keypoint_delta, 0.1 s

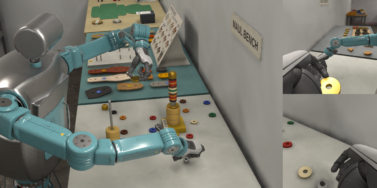R 121 873 1268, -13 87 48, 96 -2 28, 24, tips 16 20 106, 17 73 107, 6 43 74. L -59 640 1465, -45 79 -41, -67 1 75, 24, tips 17 -20 107, 17 -73 107, 6 -45 63. Base. Camera 902, -2 43 90, 100 5 0

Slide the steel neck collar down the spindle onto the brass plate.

R500499500504501501495501499t500500500i500500500m500500500 L462520474511500484492500507t500492498i501509497m500500500
